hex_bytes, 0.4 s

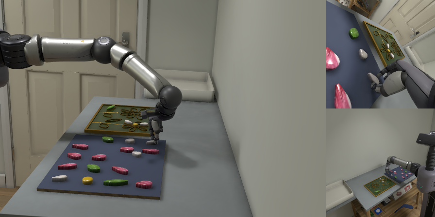R -4 492 1223, 0 100 0, -33 0 94, 10, tips 13 23 104, 13 54 105, 5 37 61, -8 34 55. Base. Camera 520, 2 30 95, 100 -5 0

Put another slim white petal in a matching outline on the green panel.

800809822800800800F517FC8108127FC7ED8168038008158007FD816800800800
